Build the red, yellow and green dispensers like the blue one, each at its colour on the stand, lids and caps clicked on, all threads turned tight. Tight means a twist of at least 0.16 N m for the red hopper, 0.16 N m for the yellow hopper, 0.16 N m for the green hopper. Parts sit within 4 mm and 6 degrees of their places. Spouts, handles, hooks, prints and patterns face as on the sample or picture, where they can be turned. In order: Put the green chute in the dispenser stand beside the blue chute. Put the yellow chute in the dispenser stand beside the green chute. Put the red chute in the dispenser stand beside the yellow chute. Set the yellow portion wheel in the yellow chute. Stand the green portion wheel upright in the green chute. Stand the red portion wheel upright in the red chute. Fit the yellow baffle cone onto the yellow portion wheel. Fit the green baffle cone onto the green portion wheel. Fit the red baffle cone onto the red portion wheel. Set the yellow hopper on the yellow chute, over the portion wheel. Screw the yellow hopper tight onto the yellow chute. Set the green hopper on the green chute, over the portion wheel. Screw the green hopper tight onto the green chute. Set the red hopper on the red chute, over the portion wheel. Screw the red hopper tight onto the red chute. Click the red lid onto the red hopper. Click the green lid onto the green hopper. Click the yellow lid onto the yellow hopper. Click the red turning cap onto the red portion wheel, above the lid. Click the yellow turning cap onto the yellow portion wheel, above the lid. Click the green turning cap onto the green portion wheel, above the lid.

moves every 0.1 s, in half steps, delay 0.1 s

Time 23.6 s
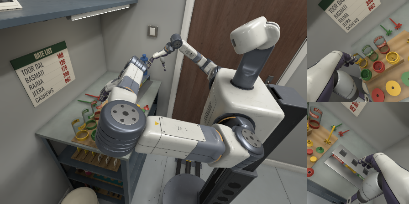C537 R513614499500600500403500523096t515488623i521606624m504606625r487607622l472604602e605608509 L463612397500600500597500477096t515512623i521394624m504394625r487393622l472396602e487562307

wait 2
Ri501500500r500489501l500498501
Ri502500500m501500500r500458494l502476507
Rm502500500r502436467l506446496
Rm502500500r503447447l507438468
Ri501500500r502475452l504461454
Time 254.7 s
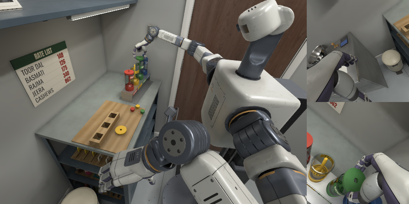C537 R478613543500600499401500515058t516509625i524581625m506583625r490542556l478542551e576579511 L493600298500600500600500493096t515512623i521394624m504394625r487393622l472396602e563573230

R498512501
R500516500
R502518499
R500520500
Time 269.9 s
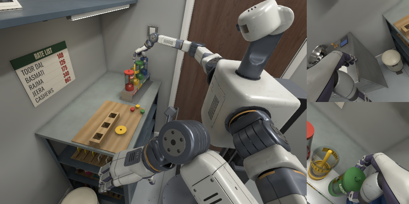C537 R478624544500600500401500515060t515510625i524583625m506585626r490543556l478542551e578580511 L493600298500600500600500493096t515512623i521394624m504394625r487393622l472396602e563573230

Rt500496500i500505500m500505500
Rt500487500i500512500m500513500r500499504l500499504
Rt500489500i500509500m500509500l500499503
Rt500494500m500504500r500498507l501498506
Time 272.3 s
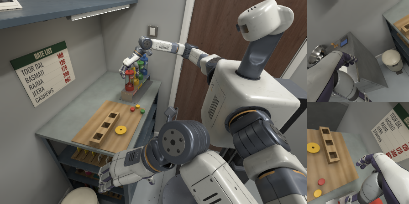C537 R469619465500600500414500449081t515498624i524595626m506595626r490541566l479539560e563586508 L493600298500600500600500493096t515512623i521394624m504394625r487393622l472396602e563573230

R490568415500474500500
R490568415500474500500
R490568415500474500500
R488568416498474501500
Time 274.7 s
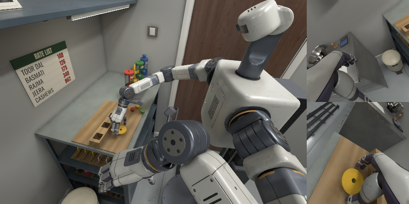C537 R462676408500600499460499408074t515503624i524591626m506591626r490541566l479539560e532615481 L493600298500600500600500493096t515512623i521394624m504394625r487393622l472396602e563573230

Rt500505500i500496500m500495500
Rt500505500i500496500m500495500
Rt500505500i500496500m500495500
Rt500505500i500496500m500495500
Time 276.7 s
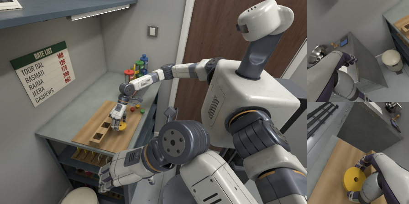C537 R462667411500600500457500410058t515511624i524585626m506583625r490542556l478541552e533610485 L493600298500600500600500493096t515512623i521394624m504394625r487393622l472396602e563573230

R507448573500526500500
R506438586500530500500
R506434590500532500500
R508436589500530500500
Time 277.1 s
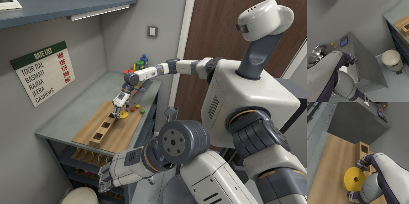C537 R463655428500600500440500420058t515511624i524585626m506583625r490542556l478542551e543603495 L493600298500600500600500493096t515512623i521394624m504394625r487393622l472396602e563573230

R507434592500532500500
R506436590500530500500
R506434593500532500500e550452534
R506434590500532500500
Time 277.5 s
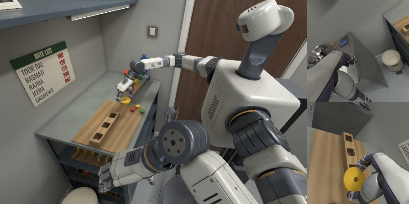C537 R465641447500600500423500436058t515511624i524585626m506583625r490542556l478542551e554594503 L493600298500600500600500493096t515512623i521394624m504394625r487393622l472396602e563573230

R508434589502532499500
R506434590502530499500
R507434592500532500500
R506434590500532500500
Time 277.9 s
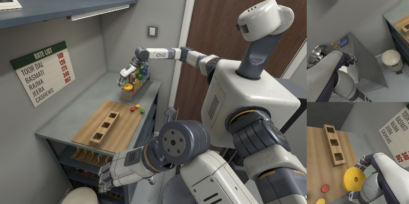C537 R466628466500600500411500455058t515511624i524585626m506583625r490542556l478542551e563587508 L493600298500600500600500493096t515512623i521394624m504394625r487393622l472396602e563573230

R506434590499532498500
R506436590499530498500
R506438590500530500500
R506444598502532499500
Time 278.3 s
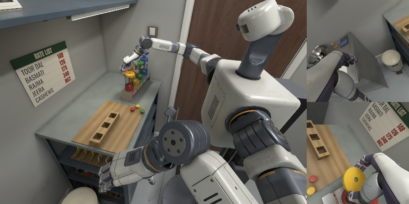C537 R468614485500600499403500476058t515511624i524585626m506583625r490542556l478542551e569582510 L493600298500600500600500493096t515512623i521394624m504394625r487393622l472396602e563573230

R507454602502534499500
R508472606502534499500
R508486606501534502500
R508502606501532502500
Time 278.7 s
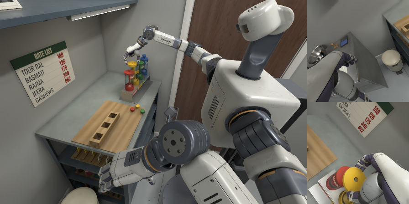C537 R469607507500600500400500501058t515511624i524585626m506583625r490542556l478542551e572580510 L493600298500600500600500493096t515512623i521394624m504394625r487393622l472396602e563573230

R507516592502526499500
R505526560502518499500
R502532528
R501522509
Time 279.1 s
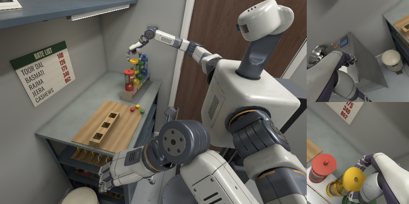C537 R470612521501600500401501515058t515511624i524585626m506583625r490542556l478542551e574580510 L493600298500600500600500493096t515512623i521394624m504394625r487393622l472396602e563573230

hold
hold
hold
R500506500498502501500
R500512500497502502500
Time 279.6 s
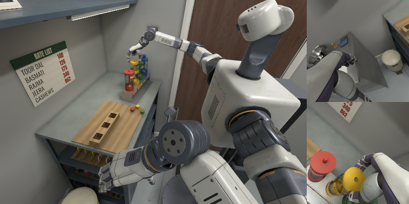C537 R470613521500600500401500515058t515511624i524585626m506583625r490542556l478542551e575580511 L493600298500600500600500493096t515512623i521394624m504394625r487393622l472396602e563573230

R502510499
R502504499
R500506500
R499514498
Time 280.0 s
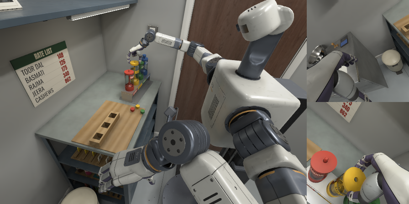C537 R471615521499600499401500515058t515511624i524585626m506583625r490542556l478542551e575580511 L493600298500600500600500493096t515512623i521394624m504394625r487393622l472396602e563573230

R500522500
R500526500
R500522500
R502518499
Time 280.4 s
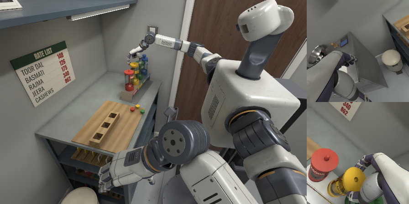C537 R470619521499600499401500515058t515511624i524585626m506583625r490542556l478542551e576581511 L493600298500600500600500493096t515512623i521394624m504394625r487393622l472396602e563573230

hold
R500504500
hold
hold
hold
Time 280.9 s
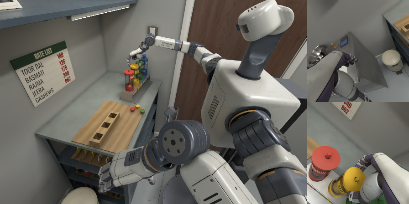C537 R471621521499600499401500515058t515511624i524585626m506583625r490542556l478542551e576581511 L493600298500600500600500493096t515512623i521394624m504394625r487393622l472396602e563573230

R501500502
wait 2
R500504500
R500510500
R500514500
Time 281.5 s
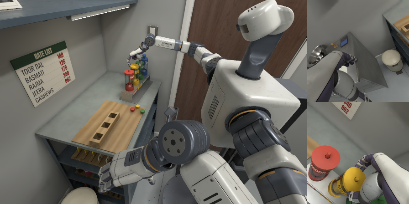C537 R471622521500600499401500515058t515511624i524585626m506583625r490542556l478542551e576581511 L493600298500600500600500493096t515512623i521394624m504394625r487393622l472396602e563573230

R500512500
hold
R500504500
hold
hold
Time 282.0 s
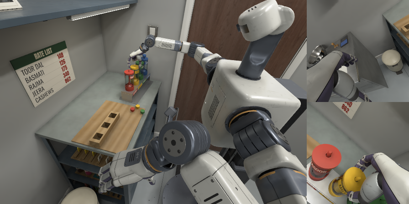C537 R471623521499600499401499515058t515511624i524585626m506583625r490542556l478542551e577581511 L493600298500600500600500493096t515512623i521394624m504394625r487393622l472396602e563573230

R500518500
R500532500
R500544500499500498500i497483498m500483497r500501500
R499554503i498483498
R499554503
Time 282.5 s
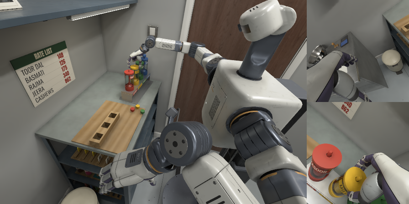C537 R471624521497600499401497516058t515511624i524584625m506583624r490542556l478542551e577581511 L494600297500600500600500493096t515512623i521394624m504394625r487393622l472396602e563573230

R499550503
R501540504
R501528504
R498514504
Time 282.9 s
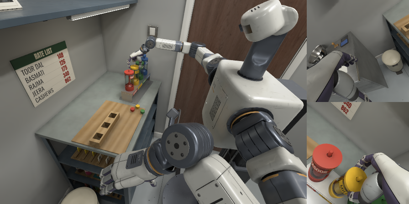C537 R471624520497600499401497516057t515511624i524584625m506582624r490543556l478542551e577581511 L494600297500600500600500493096t515512623i521394624m504394625r487393622l472396602e563573230

R499500503
R499490503
R501482502
R502482499
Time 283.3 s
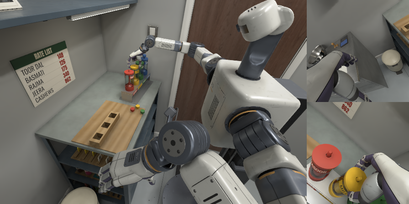C537 R470623521499600498401500515057t515511624i524583625m507582626r490543556l478542551e577581511 L493600298500600500600500493096t515512623i521394624m504394625r487393622l472396602e563573230

R502490499
hold
Ri498485498m499482495
hold
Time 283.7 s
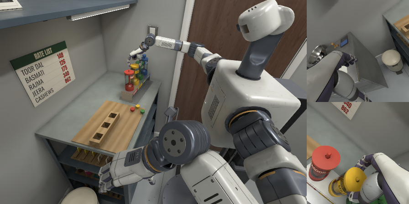C537 R471621521499600498401500515057t515511624i524583625m507583626r490543556l478542551e576581511 L493600298500600500600500493096t515512623i521394624m504394625r487393622l472396602e563573230

hold
R501500497501500502500
R501502497502500503500
R501502497505500504500
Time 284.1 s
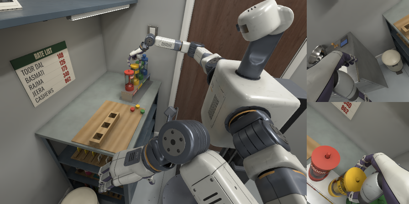C537 R471621521499600499401499515057t515510624i524583625m506582625r490543556l478542551e577581511 L493600298500600500600500493096t515512623i521394624m504394625r487393622l472396602e563573230

R499502498505500504500
hold
R500502500
R500506500t501534493i499486499
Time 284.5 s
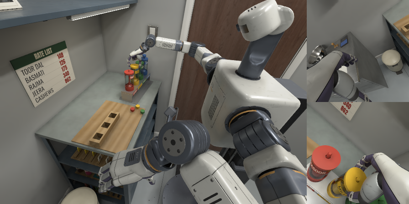C537 R470622521497600501401497515057t515510624i524583625m506582625r490543556l478542551e578580511 L493600298500600500600500493096t515512623i521394624m504394625r487393622l472396602e563573230

R500512500
R500514500
R500512500
R500508500
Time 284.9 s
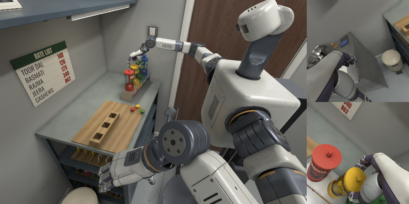C537 R470624521497600501401497515057t515511624i524583625m506583625r490543556l478542551e578581511 L493600298500600500600500493096t515512623i521394624m504394625r487393622l472396602e563573230

hold
hold
R500504500t500526496i499489499m501486497
R500500500t500509499i500496500m500495499
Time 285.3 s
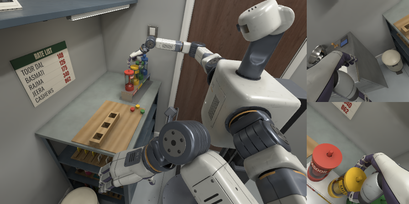C537 R471624520497600501401497515057t514511624i524583625m506583625r490543556l478542551e578581511 L493600298500600500600500493096t515512623i521394624m504394625r487393622l472396602e563573230

Rt500499500i500501500m500501500
Rt501497500i500503500m499503500
Rt501496500i500505500m500505500
Rt501490500i499511500m500511500r500499502l500499501
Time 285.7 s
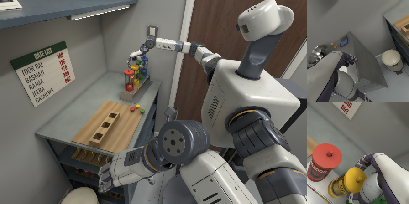C537 R471624520497600501401497515064t515507624i525586625m505586625r490543556l478542551e578581511 L493600298500600500600500493096t515512623i521394624m504394625r487393622l472396602e563573230

Rt500492500i499507500m501507500r500498506l501498505
Rt500496500i499502500m501503500r500499504l500499504
R499492503499500498500t500501500r500499503l500499503
R499484503498500497500r500500502l500500502
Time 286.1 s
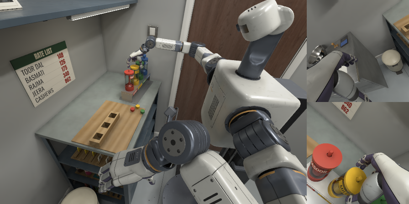C537 R471624521497600501401497515077t515500624i524592625m506592626r490541561l478540555e578581511 L493600298500600500600500493096t515512623i521394624m504394625r487393622l472396602e563573230

R499480503498500497500
R499482503498500497500r500500502l501500502
R498488501r500500502
Rr500500502l500500502
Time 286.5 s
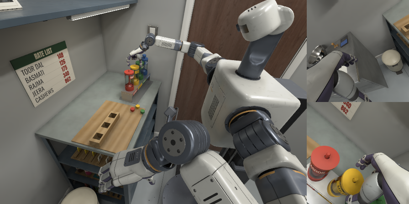C537 R471620521499600500401499515076t515501624i524592625m507592626r490541563l478540558e576581511 L493600298500600500600500493096t515512623i521394624m504394625r487393622l472396602e563573230

R500500500r500500502l500500502
Rt500507500i500494500m500494500r500499502
Rt500513500i500488500m500488500
Rt500513500i500488500m500488500
Rt500512500i500489500m500488500
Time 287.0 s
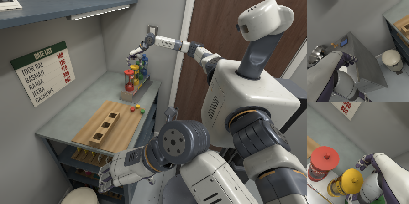C537 R471620521499600500401499515059t515510624i524584626m507584626r490540566l478540559e576581511 L493600298500600500600500493096t515512623i521394624m504394625r487393622l472396602e563573230

Rt500507500i500497500m500497499
Rt500501500i500496500m500496500
Rt500499500i500498500m500498500
Rt501510499i500493499m500492499r500501498l501500499
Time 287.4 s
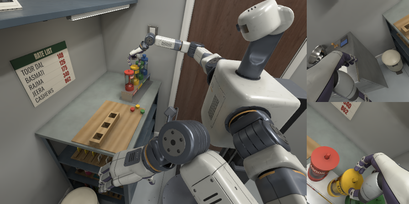C537 R471620521499600500401499515044t515517624i524577626m507577625r490540566l478540559e576581511 L493600298500600500600500493096t515512623i521394624m504394625r487393622l472396602e563573230

Rt500502500i500499500m500499500r500501500l501499500
Rt500508499i500496499m500496499r500500499l501500499
Rt499496500i500502500m500503500r500500501l500500501
Rm500502500
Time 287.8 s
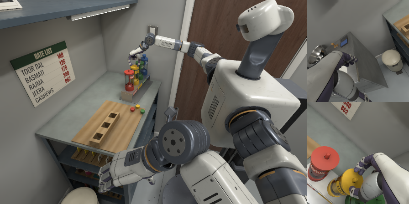C537 R471620521499600500401499515035t515523624i524572625m507572625r490540565l479539559e576581511 L493600298500600500600500493096t515512623i521394624m504394625r487393622l472396602e563573230

Rt500496501r500500501
hold
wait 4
R500502500
R500510500
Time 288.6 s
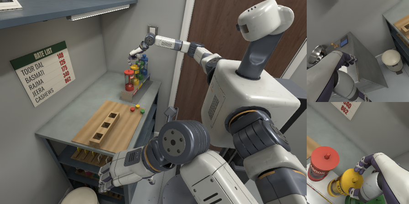C537 R471620521499600500401499515040t515519625i524574625m507575625r490540566l479539560e576581511 L493600298500600500600500493096t515512623i521394624m504394625r487393622l472396602e563573230

R500520500
R500528500
R500540500
R498548501m500500501
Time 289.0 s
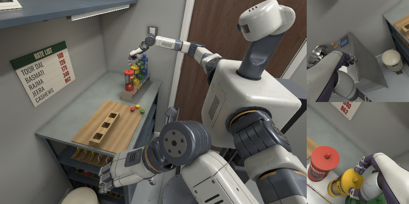C537 R471621521498600500401498515041t515519624i523574625m506575625r490540566l479539560e576581511 L493600298500600500600500493096t515512623i521394624m504394625r487393622l472396602e563573230

R498556504
R496558505
R496554505
R496540505t501502500m500499500l500500499
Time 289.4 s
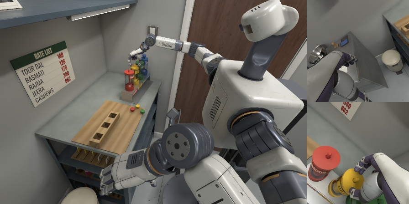C537 R471621521498600500401498516041t514519624i523575625m506576625r490540566l479539560e576581511 L494600297500600500600500493096t515512623i521394624m504394625r487393622l472396602e563573230

R496524505t501506500i500497500m500497500r500500498l500500498e502492503
R498510504t501508499i500496499m500495499r500500497l501500497
R499496503i500496500m500496500r500500498
R499494503t501502500i500503500m500503500l501500499
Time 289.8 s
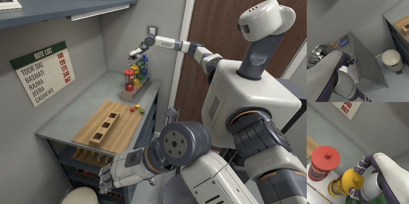C537 R471621521500600499401500515036t515521624i524572625m506572624r490540564l479539558e576580511 L493600298500600500600500493096t515512623i521394624m504394625r487393622l472396602e563573230

R498494501t500487501i500513501m500513501r500500501l500500501
Rt500477502i500519501m500519501r500500502l500500502
Rt500480500i500516500
R500500500t500488500m500509500r500500502
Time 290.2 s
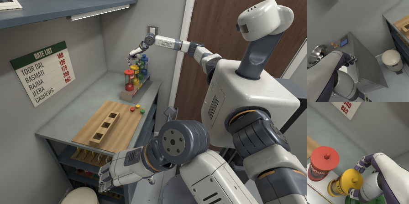C537 R471620521499600500401500515062t515509625i524586626m506587626r490540565l479539558e576580511 L493600298500600500600500493096t515512623i521394624m504394625r487393622l472396602e563573230

Rr500500501l500500501
hold
hold
hold
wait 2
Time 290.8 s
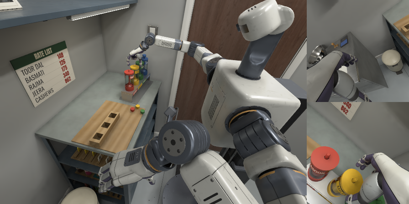C537 R471620521499600500401499515075t515501625i524592625m506592625r490540566l479539560e576580511 L493600298500600500600500493096t515512623i521394624m504394625r487393622l472396602e563573230

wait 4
R500502500
R500508500
R500514500
R500518500
R500516500
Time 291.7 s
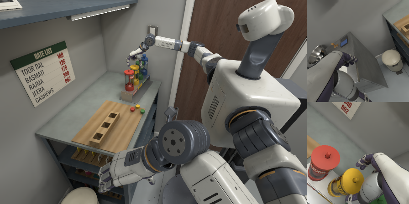C537 R470622521499600500401500515075t515501625i524592625m506592625r490540566l479539560e576580511 L493600298500600500600500493096t515512623i521394624m504394625r487393622l472396602e563573230

R500510500
hold
hold
Rt500504500i500494500m500495500
hold
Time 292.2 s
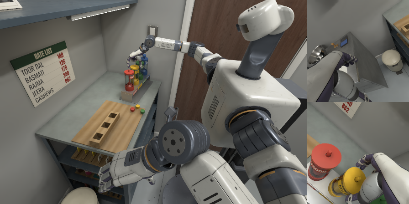C537 R471624521499600500401500515075t515501625i524592625m506592625r490540566l479539560e577580511 L493600298500600500600500493096t515512623i521394624m504394625r487393622l472396602e563573230

Ri500494500m500495500
Rt500504500i500494500m500495500
Rt500504500i500494500m500495500
Ri500500501m500495500
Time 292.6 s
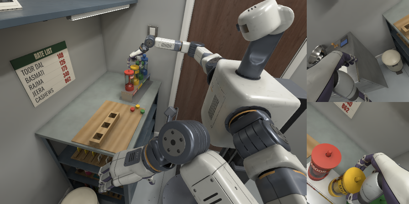C537 R470624521499600500401499515064t515506625i524585625m506585625r490540566l479539560e576580511 L493600298500600500600500493096t515512623i521394624m504394625r487393622l472396602e563573230

Rt500499500i500501500m500495500
Rm500498500
Rt500511500i499493500m500495499r500500499l500500499
Rt501525497i499488499m500490497r500500497l500500497
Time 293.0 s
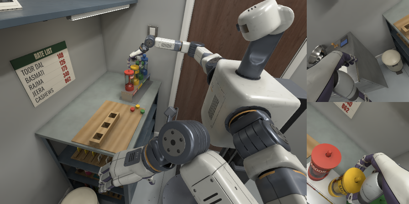C537 R470624521499600500401499515063t515505625i524585625m506582626r490540566l479539560e576580511 L493600298500600500600500493096t515512623i521394624m504394625r487393622l472396602e563573230

Rt502534495i499483499m500485496l501500497
Rt502532495i499484498m500484496r500500497
Rt502532494i498482498m500482496r500500497l501501498
Rl501500498
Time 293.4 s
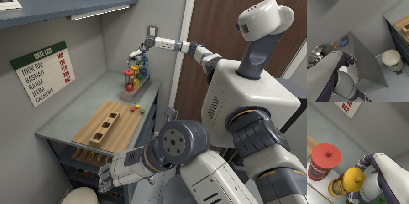C537 R470624521499600500401500515058t516509625i524583625m506581625r490540562l479540556e576580511 L493600298500600500600500493096t515512623i521394624m504394625r487393622l472396602e563573230

Rr500500497l500500498
Rr500500497l500500498
hold
R500494500r500501497l500501498
R500488500
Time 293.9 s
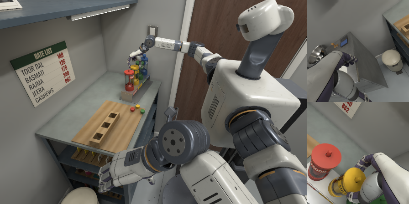C537 R470624521500600500401500515058t516509625i524583625m506581625r490540559l479540553e576580511 L493600298500600500600500493096t515512623i521394624m504394625r487393622l472396602e563573230

R500488500
Rt501533494r499501499l500501498
R500496500
hold
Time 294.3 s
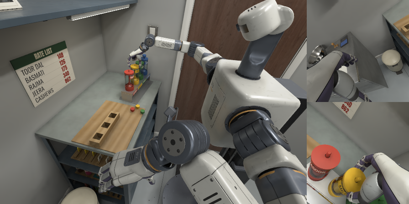C537 R470622521499600500401500515058t515509625i524583625m506581625r490541557l478541551e576580511 L493600298500600500600500493096t515512623i521394624m504394625r487393622l472396602e563573230

Rr500501499
hold
R502500499
R502506499
R500512500t501519498i499491499m500490498
R500512500t500502500i500499500m500499500
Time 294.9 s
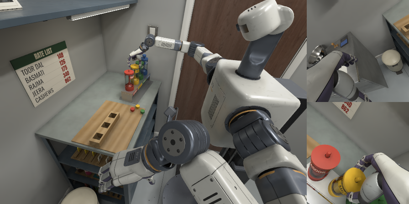C537 R470623521499600500401499515058t515509625i524583625m506581625r490542556l478542551e576580511 L493600298500600500600500493096t515512623i521394624m504394625r487393622l472396602e563573230

R500508500t500498500i500502500m500502500
Rt500496500i500504500m500504500
Rt500492500i500509500m500510500r500499502l500499501
Rt500490500i499513500m500514500r500499504l500499503
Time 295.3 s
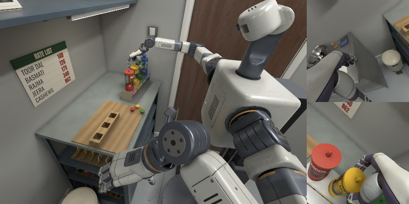C537 R470624521499600500401499515065t515505624i524586625m506584625r490542556l478542551e576580511 L493600298500600500600500493096t515512623i521394624m504394625r487393622l472396602e563573230

Rt500494500i499508500m500511500l500498506
Rm500504500r500499507l501499505
R500492500t500501500i500499500r500499505l501499502
R500476500i500499500r500499504l501500502
